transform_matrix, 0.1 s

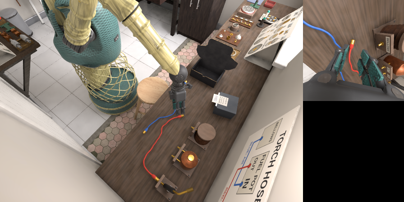R 779 -371 86, 21 -24 -95, 54 -78 32, 37. Base. Camera 805 -814 889, -20 47 -86, 93 37 -2
matrix: 0.815 0.540 0.210 0.779 0.579 -0.778 -0.243 -0.371 0.032 0.320 -0.947 0.086; gripper: 0.037
base: 0.000 0.000 0.000

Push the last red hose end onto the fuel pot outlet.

matrix: 0.805 0.559 0.200 0.786 0.593 -0.763 -0.257 -0.372 0.008 0.326 -0.945 0.061
